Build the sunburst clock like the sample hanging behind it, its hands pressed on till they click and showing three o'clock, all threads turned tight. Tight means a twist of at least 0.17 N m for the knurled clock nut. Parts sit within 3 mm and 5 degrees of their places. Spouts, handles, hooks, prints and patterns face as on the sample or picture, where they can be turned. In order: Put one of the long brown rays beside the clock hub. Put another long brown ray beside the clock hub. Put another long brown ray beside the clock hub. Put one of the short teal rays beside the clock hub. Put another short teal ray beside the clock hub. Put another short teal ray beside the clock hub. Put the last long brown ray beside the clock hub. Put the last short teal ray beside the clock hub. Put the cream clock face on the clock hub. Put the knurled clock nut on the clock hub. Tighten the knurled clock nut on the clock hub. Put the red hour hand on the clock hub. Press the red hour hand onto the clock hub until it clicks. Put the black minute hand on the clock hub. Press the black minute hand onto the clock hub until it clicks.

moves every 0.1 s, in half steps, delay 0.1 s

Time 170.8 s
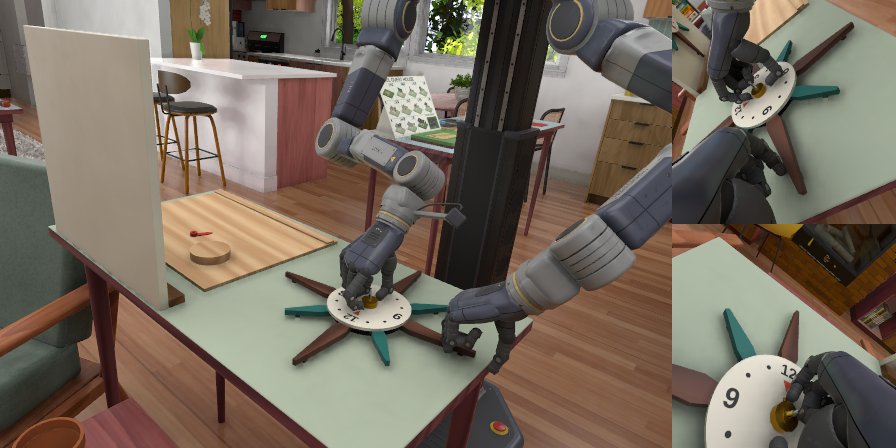C522 R522607425500600500429500429021t516521607i517572607m506544574r490541564l478540558e508558516 L557607395500600500581500442035t515488624i515419625m507456575r490460566l478461560e638523408

Rr500500502l500500501
hold
R499500504t501505500i500496501l501499501
R499500506500504500500
R497500506500506500500i500495500 L500498502
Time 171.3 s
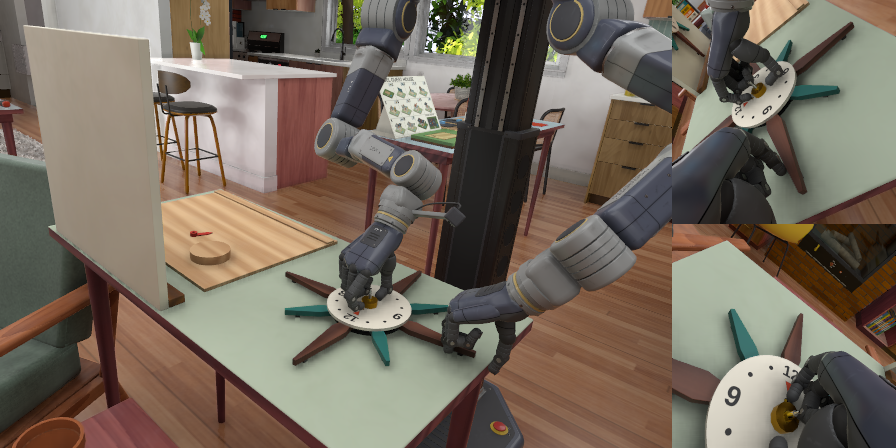C522 R522607425500600499429500429018t517523607i517570608m506544574r490541566l479539559e508558517 L557607395500600500581500442035t515488624i515419625m507456575r490460566l478461560e638523408

R499500504500506500500t500503500i500495500
R500500502500506500500i500500499
R500500502500508500500t500498500i500499500
R499500504500508500500t501507496i502491496m500500499r500500498l500501499
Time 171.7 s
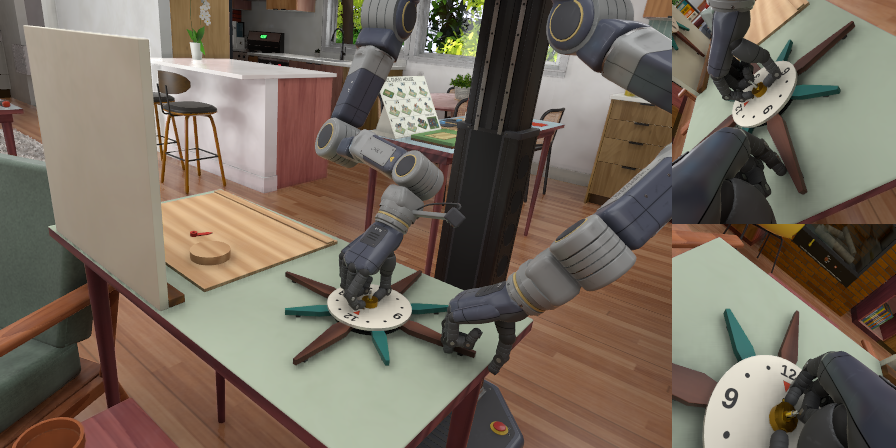C522 R522607425500600500426500433014t517527607i517567608m506544574r490541566l479539560e508558516 L557607394500600500581500441035t515488624i515419625m507456575r490460566l478461560e638523408

R500500502500512500500t502516493i503483492m500500497r500500497l500500497
R500498502500520500500t503522489i505479487
R500498502500536500500t502518492i503483491m500500497r500500497l501500497
R500498502500548500500t503515494i503485493m500500497r500500497
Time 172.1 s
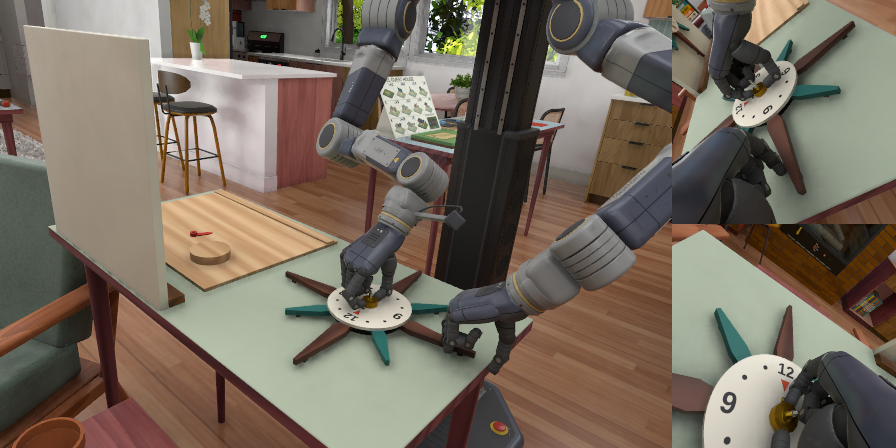C522 R522608425500600500418500443012t515527606i518565607m507544571r490540564l479539557e510557511 L557607394500600500581500442035t515488624i515419625m507456575r490460566l478461560e638523408

R500498502500548500500t505517493i503484492m500500497r500500497l501501498
R500498502500540500500t507519492i504482491m500500497r500500497l500500498
R500498502500524500500t508521489i504480489m500500497l500500498
Rt509523487i505479487m500500497r500501497l500500498
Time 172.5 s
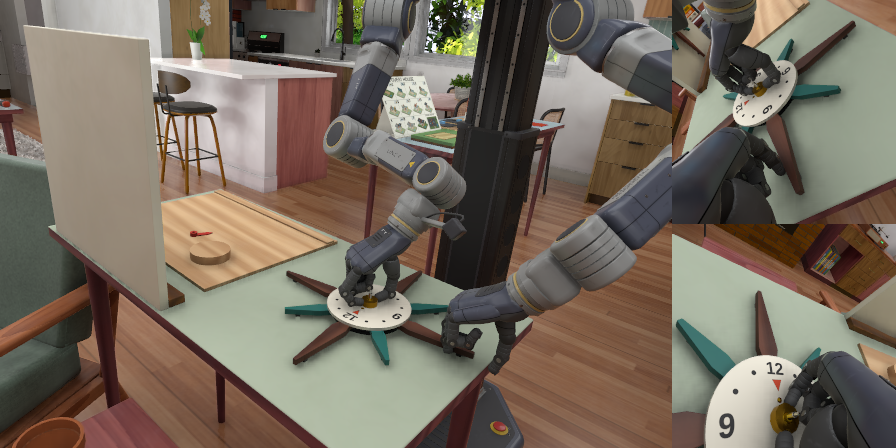C522 R522607425500600500404500472011t512528607i518564607m507544567r490540560l479540554e514554504 L557607394500600500581500442035t515488624i515418625m507456575r490460566l478461560e638523408

Rm500500497l500501498 Li500501501
Rm500500497r500501498
R498500502500504500500m500501498r499501498l500501499
R498500502500512500500
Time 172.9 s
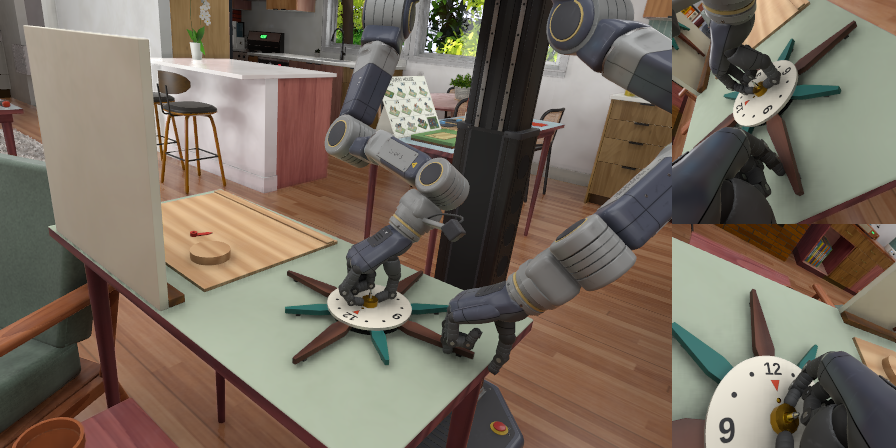C522 R522607425500600500404500473011t512528607i518564608m507544563r490541557l479540552e514554504 L557607394500600500581500442035t515488624i514419626m507456575r490460566l478461560e638523408

R498500502500522500500
R500500502500536500500t510523487r500501499l500501499
R499500504500544500500 Li501501500
R499500504500530500500
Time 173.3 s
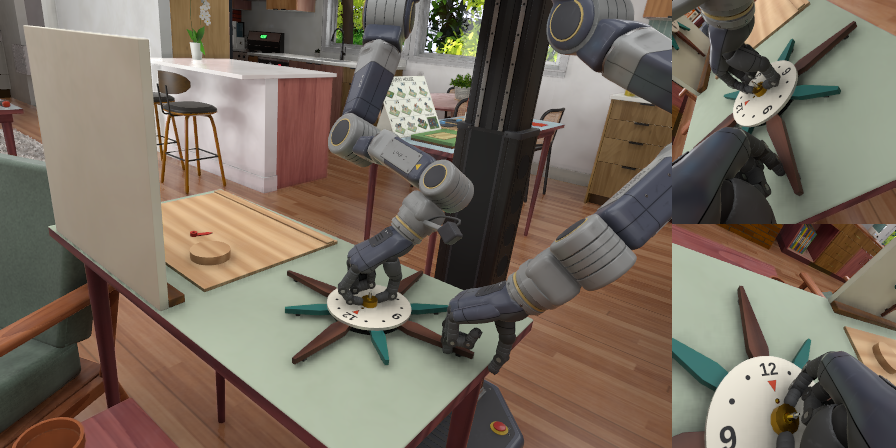C522 R522607425500600500400500492011t510528607i518564608m507545563r490542556l478541551e517552498 L557607394500600500581500442035t515488624i514418626m507456575r490460566l478461560e638523408

Li502501499
Rt513523486i505479487
hold
R500500502500504500500
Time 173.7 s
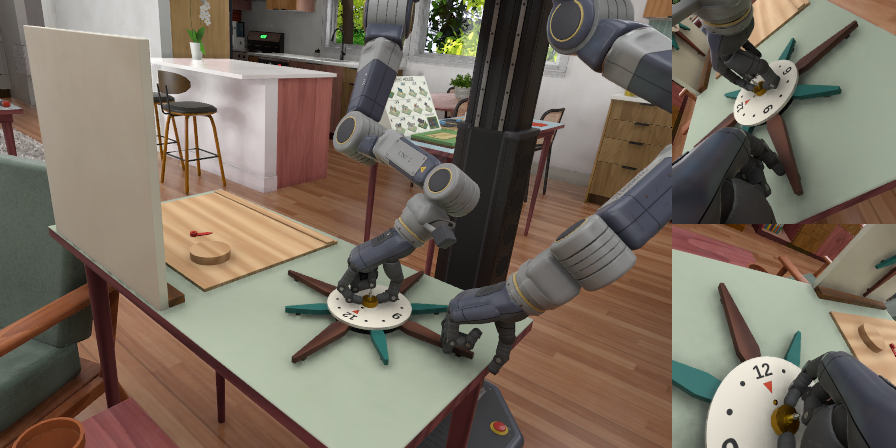C522 R522607425500600500400500500011t510528607i518564608m507545563r490543556l478542551e518551498 L557607394500600500581500442035t515488624i515418625m507456575r490460566l478461560e638523408

R500500502500514500500
R500500502500524500500 Li501502500
R500500502500536500500
R500500502500544500500t515524486i505479488 Li501502501
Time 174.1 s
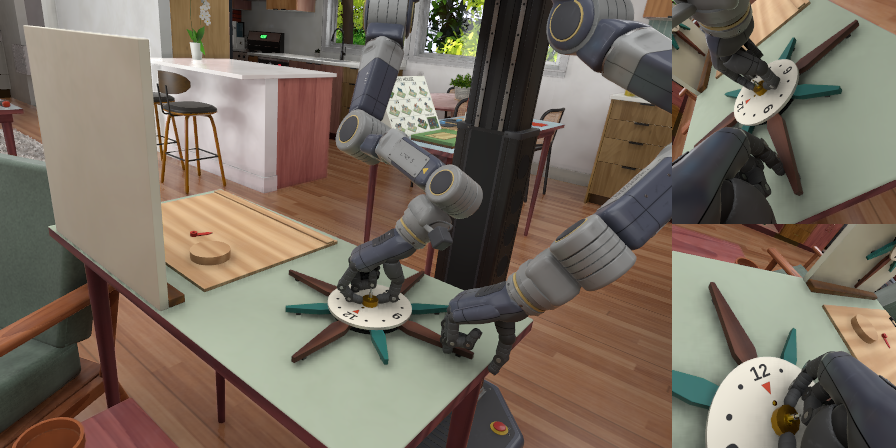C522 R522607425500600500401500515011t508529607i518564608m507545563r490543556l478542551e520549494 L557607394500600500581500442035t515488624i515419625m507456575r490460566l478461560e638523408

R500500502500532500500
Rt519524485
hold
hold
R498500502t511513494i502489495 L501484504
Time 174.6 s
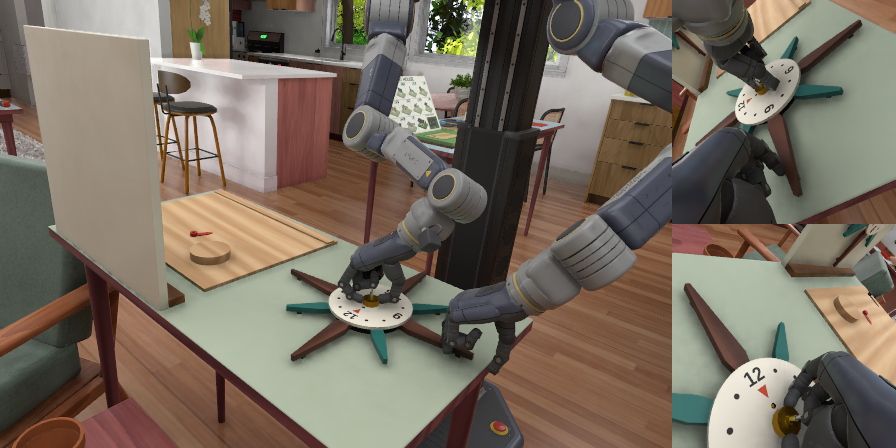C522 R522607425500600500404500527010t506529607i518564608m507545563r490543556l478542551e522547491 L557607394500600500581500442035t515488624i515419626m507456575r490460566l478461560e638523408

R498498502t499500500i500499500 L502464500
Rt500498500i500501500 L507442493e514464490
R500496502t499496500i499503500 L516426486e522454491
R501482504t499496500i499504500 L523422483i500499500e525454496
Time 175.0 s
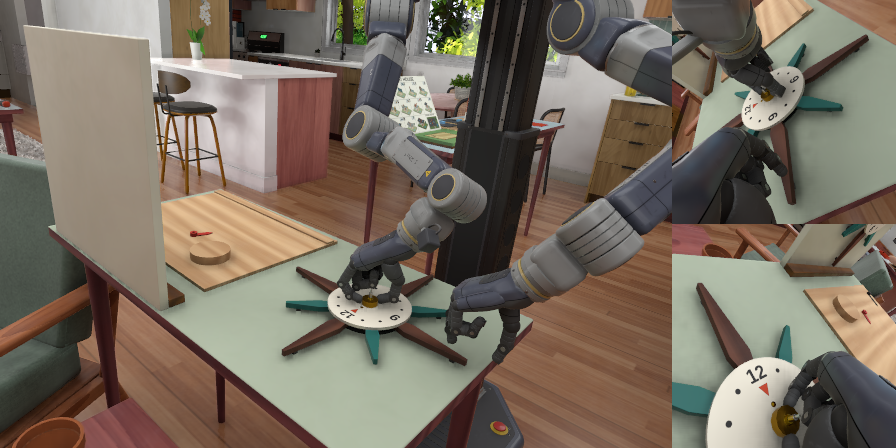C522 R522607425500600500404500528012t505528607i518565608m507545563r490543556l478542551e523547491 L558598393500600500581500442034t515488624i516420626m507456575r490460566l478461560e642516406

R495468507t502494500i499507499m500499503r500499502l500499501 L525424482i499499499
R472456522t507496500i499506500m500500506r500497503l501498505e467508517 L521440485
R445450542t509497500m500500506r500498506l500499504e450520537 L513460492i499499500
R421464560t508499499i500501500m500500506r500499504l501498504e446530560 L504480499
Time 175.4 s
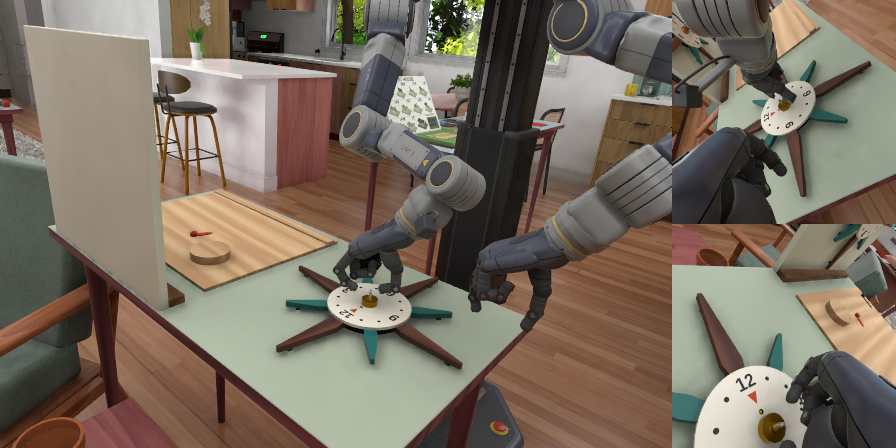C522 R518599428500600500404500529021t509522607i517572608m507544567r490540558l478540553e516550496 L563583389500600500581500442035t515488624i515419625m507456575r490460566l478461560e646508407

R407480572m500499505r500500503l501499504
R403492576m500499504r500500502l501499504
R403498576500502500500t501500500r500500502 L502500502
R403500576500508500500r500500502
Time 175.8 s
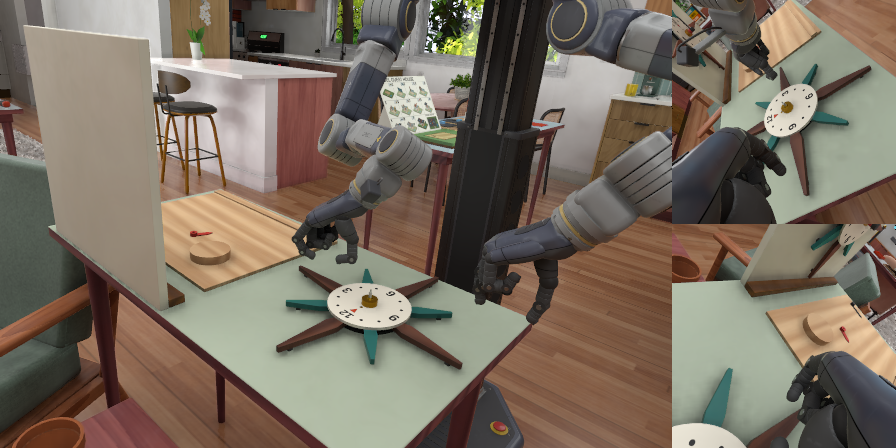C522 R500595442500600500404500529022t515521606i517572608m507543573r490540563l479539558e509556509 L563582389500600500581500442035t515488624i515419626m507456575r490460566l478461560e646508407

R401500573502514502500t501500500m500500501r500500502l500500501
R401500573502526502500r500500502
R401498575500536502500e489504533
R401498575500538502500e484500526
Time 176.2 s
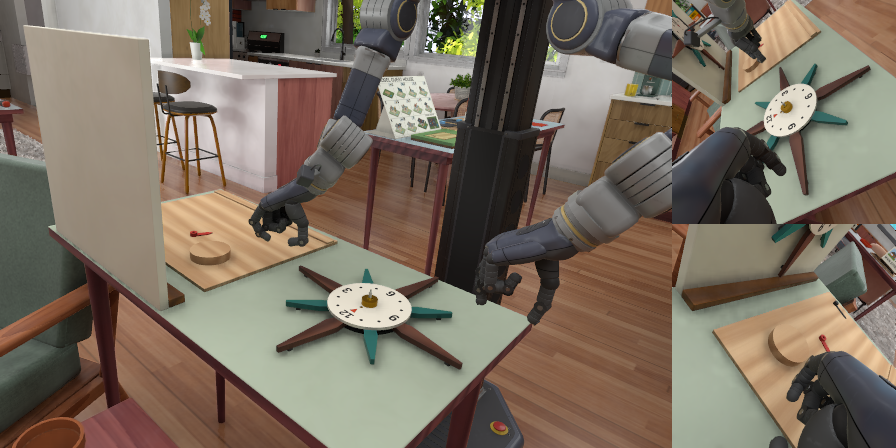C522 R475596460500600500410500543022t516521606i517572608m507543574r490540565l479539559e507560526 L564582389500600500581500442035t515488624i515419626m507456575r490460566l478461560e646508407

R401500573500540500500
R403500574500540500500
R403500576502538500500
R403506576502538500500
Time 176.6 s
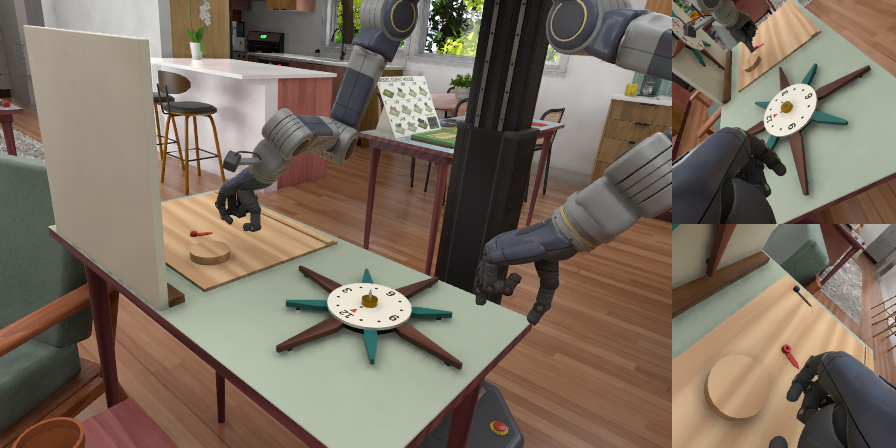C522 R453596476500600500427501568022t516521606i517572608m507543574r490540566l479539560e503559529 L564582389500600500581500442035t515488624i515419626m507456575r490460566l478461560e646508407

R403512572500540502500
R417530562500536502500
R437544551500532502500e468484497
R465544529500520502500
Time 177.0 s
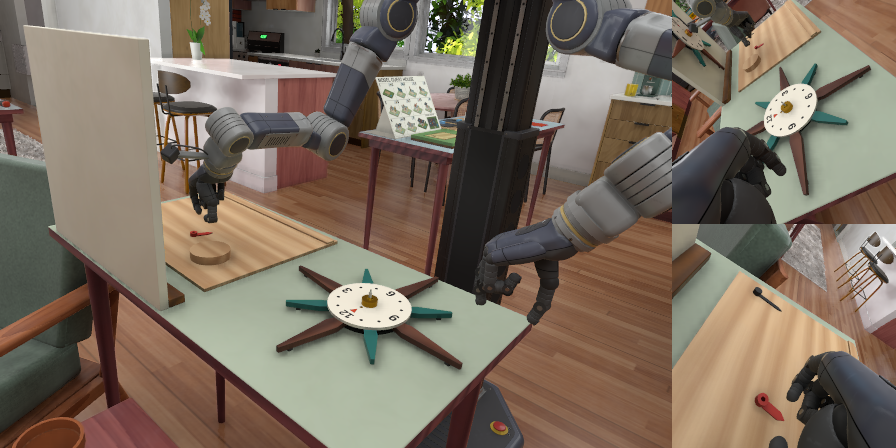C522 R434601491500600500449500586022t516521606i517572608m507543574r490540566l479539560e496556528 L564582389500600500581500442035t515488624i515419626m507456575r490460566l478461560e646508407

R491534509
R502518500500502500500
hold
hold
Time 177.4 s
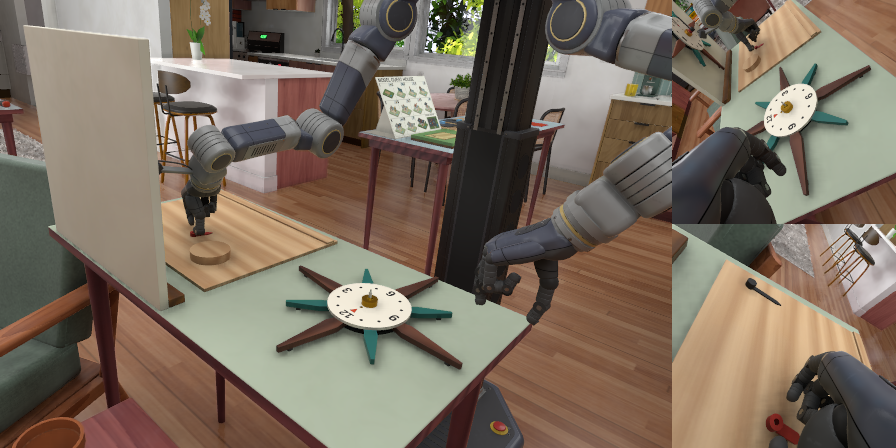C522 R431607493500600500455500589022t516521606i517572608m507543574r490540566l479539560e495556528 L564582389500600500581500442035t515488624i515419626m507456575r490460566l478461560e646508407

hold
hold
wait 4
R502508500500498500500t500501500i500499500
R502516500t500504499i500497499m500500499r500500499l500500499
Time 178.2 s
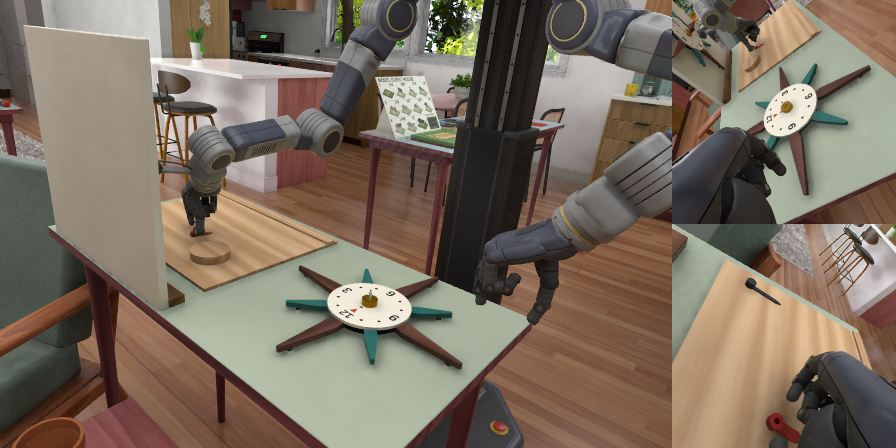C522 R431607493500600500455500589022t516521606i517572608m507543574r490540566l479539560e495556528 L564582389500600500581500442035t515488624i515419626m507456575r490460566l478461560e646508407

R502516502t500503500i500497500m499500500r500500501l501500500
R502512502i500498500r500501500
R502506502t501505499i501495498m500500498r500501498l500501498
Rt500499500i500499500m501500500r500500501l500501500
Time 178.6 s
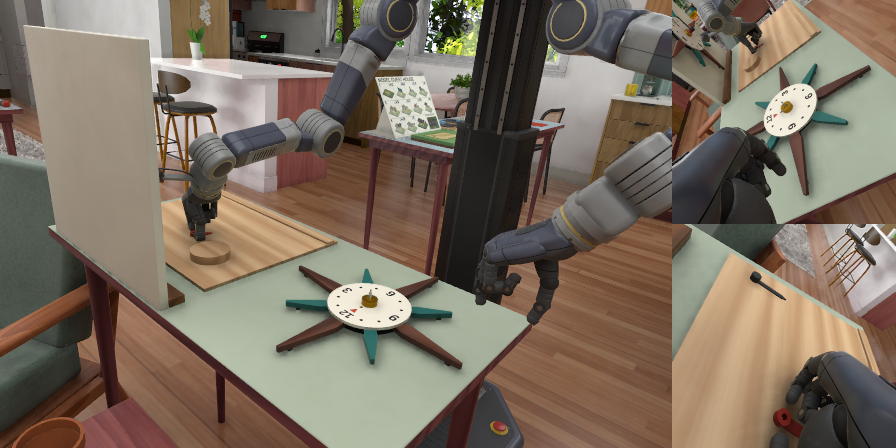C522 R431610493500600500454500589016t517525606i517568607m506543574r490541565l479539559e495556528 L564582389500600500581500442035t515488624i515419626m507456575r490460566l478461560e646508407

Rt501502499i501496499m500500499r500500499l500500499
Rt500499501i499501501m500500501r500500501l500499501
Rt500502500i500498500m500501500r500500499
Rt500504501i500496501m500500501r500500501l500500501
Rm500500501
Rt500504500i500496500
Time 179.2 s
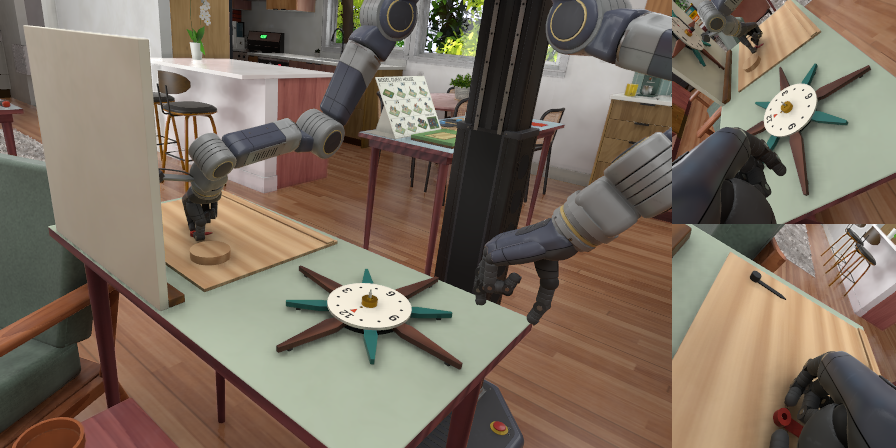C522 R431610493500600500454500589010t517528606i518564607m506543574r490540565l479539559e496556528 L564582389500600500581500442035t515488624i515419626m507456575r490460566l478461560e646508407

Rt500503500i500495500
hold
Rt500502500i500495500
Rt500499499i500499499
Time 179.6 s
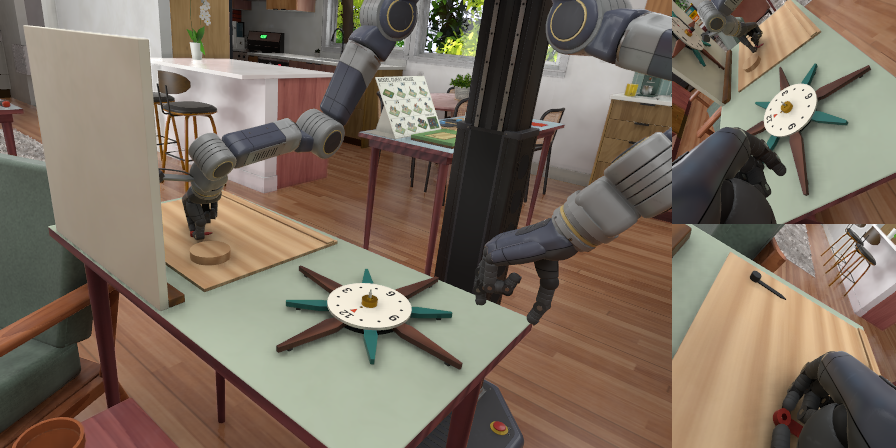C522 R431610493500600500454500589005t517531607i518560608m506543574r490540566l479539560e496556528 L564582389500600500581500442035t515488624i515419626m507456575r490460566l478461560e646508407

Rt501501499i501498499m500500498r500500498l500500498
Ri500499499m500500497r500500497
Rt500503499i500498499m500500497l501500497
Rm500500497r500500497l501501498
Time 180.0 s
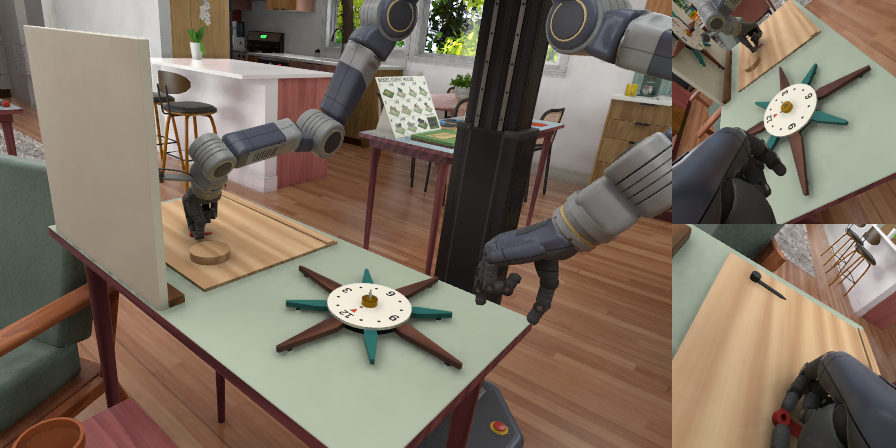C522 R431610493500600500454500589004t518532606i518559608m506543572r490540564l478539558e496556528 L564582389500600500581500442035t515488624i515419626m507456575r490460566l478461560e646508407

Ri501497499m500500497r500501498
Rr500501498l500501498
hold
hold
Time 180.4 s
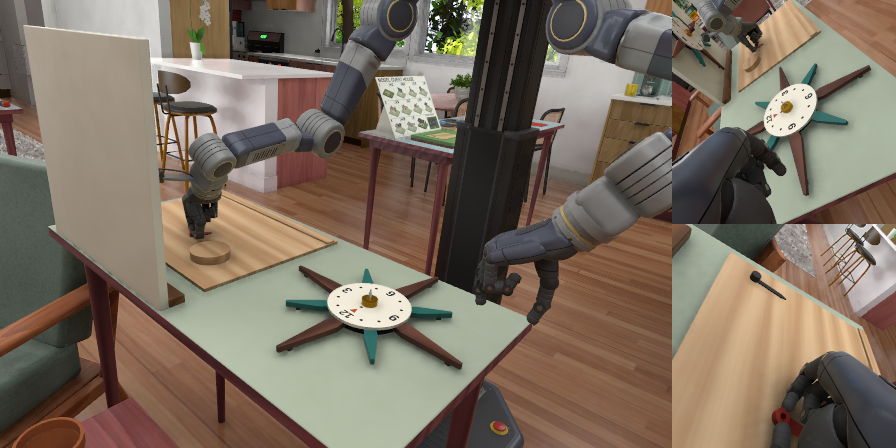C522 R431610493500600500454500589003t517533606i519559608m506543569r490541561l479540556e496556528 L564582389500600500581500442035t515488624i515419626m507456575r490460566l478461560e646508407

R500492502
R502482500
R506468499
R515454492500494500500
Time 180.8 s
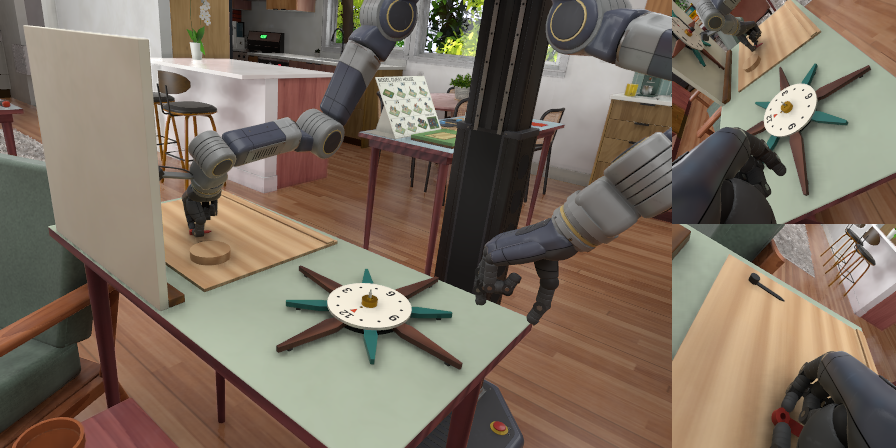C522 R431608492500600500454500589003t517533606i519559608m506543569r490541561l479540555e496556528 L564582389500600500581500442035t515488624i515419626m507456575r490460566l478461560e646508407

R541446470500474500500
R571448451500454500500
R591464438500444500500
R600482429500440500500i500496499m500501499r500500499
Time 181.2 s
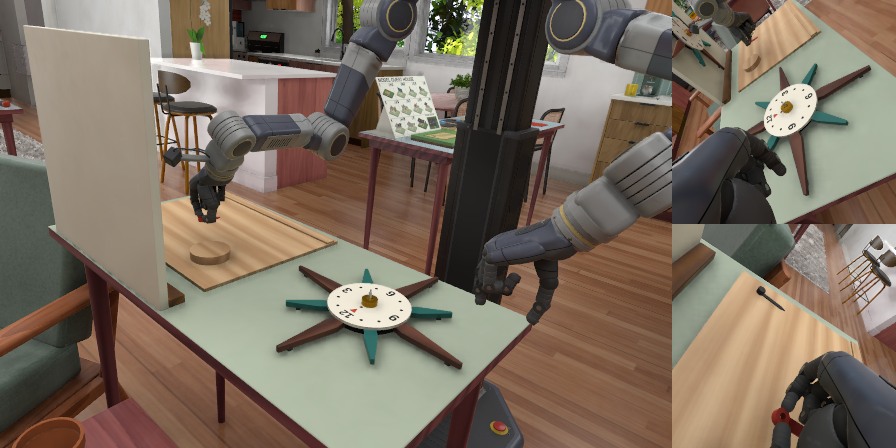C522 R443597484500600500434500575003t517533606i519559608m506543569r490541561l479540555e502560530 L564582389500600500581500442035t515488624i515419626m507456575r490460566l478461560e646508407

R603494425500440500500t500502499i500496498m500501498l500500499e531512511
R603498427500440500500m500501498r499501498e523508508
R603500427500440500500t501503499i501495498m500500497r499501498l500501498e520508501
R603500427500440500500m500500497r500501498e515506496
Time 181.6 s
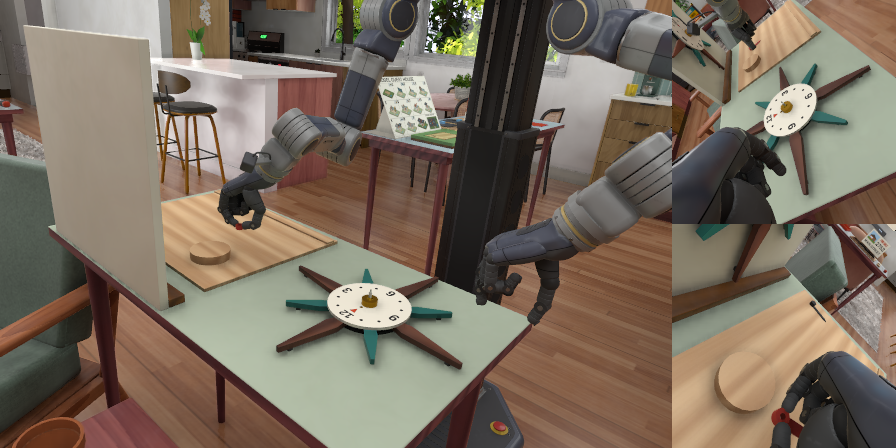C522 R466595467499600500407499537003t517533606i518559608m506544566r490542559l478540554e509562532 L564582388500600500581500442035t515488624i515419626m507456575r490460566l478461560e646508407

R602500429500440498500r500501498l500501498e508502491
R602500429498440498500t500503498i501495497m500501498r500501498e502498486
R601500427498442500500
R601500427498442500500
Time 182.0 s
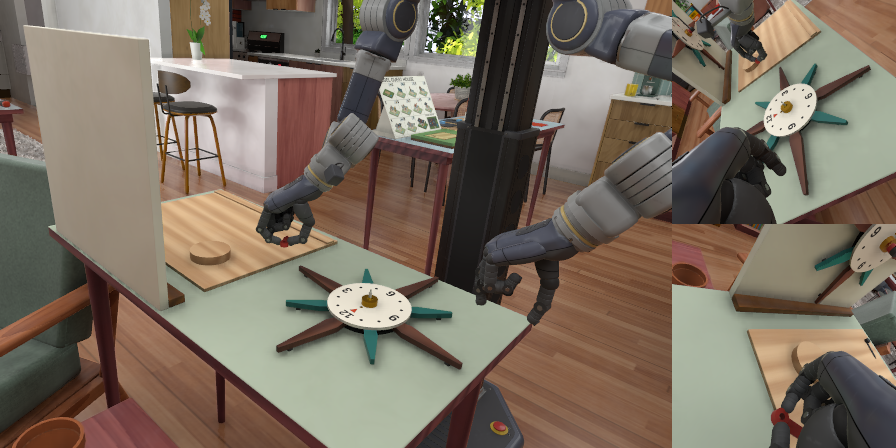C522 R489595451499600500400499492003t518533606i518558608m506545563r490543557l478542552e509562529 L564582388500600500581500442035t515488624i515419626m507456575r490460566l478461560e646508407

R602500429500440498500
R600500429500440498500
R594504432498444500500e485482455
R582508440498450500500
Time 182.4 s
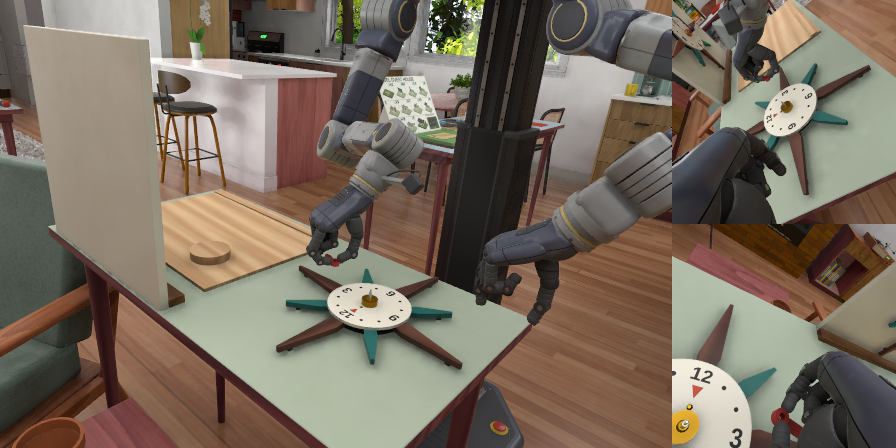C522 R511596434499600501414500448004t518533606i518558608m506545563r490543557l478542552e507559519 L564582388500600500581500442035t515488624i515419626m507456575r490460566l478461560e646508407

R555516462498470498500
R527520482498488498500
R507512493
R500502500
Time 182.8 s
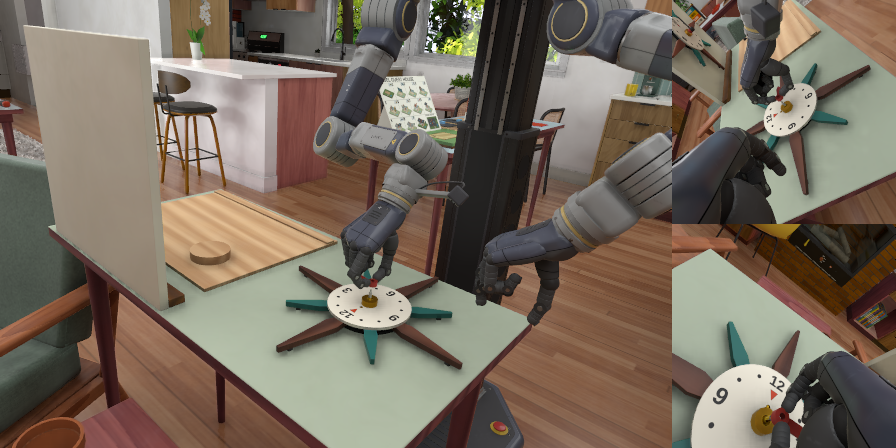C522 R522599426499600500426500432004t518533606i518558608m506545563r490543557l478542552e507557515 L564582388500600500581500442035t515488624i515419626m507456575r490460566l478461560e646508407

hold
hold
hold
hold
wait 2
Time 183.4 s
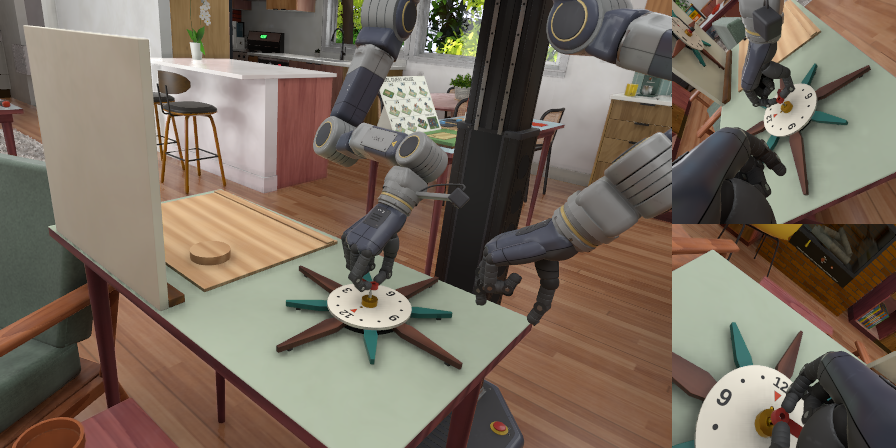C522 R522599426500600500426500433004t518533606i518558608m506545563r490543557l478542552e507557515 L564582388500600500581500442035t515488624i515419626m507456575r490460566l478461560e646508407

hold
R495502503500498500500
R493506505500496500500
R495508505
R497508504
R498506502
